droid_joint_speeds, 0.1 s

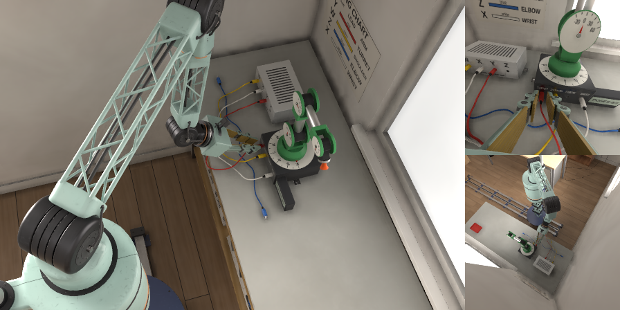R joints 43 73 126 38 -64 15, 416 -619 72, 0 -77 -64, -100 0 0, 23. Torso joints 351. Base. Camera -437 -209 1718, 44 -17 -88, -28 -96 5

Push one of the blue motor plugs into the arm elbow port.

[-0.18, -0.11, 0.04, 0.65, 0.20, 0.08, 0.87, 0.000, 0.000, 0.000, 0.00]
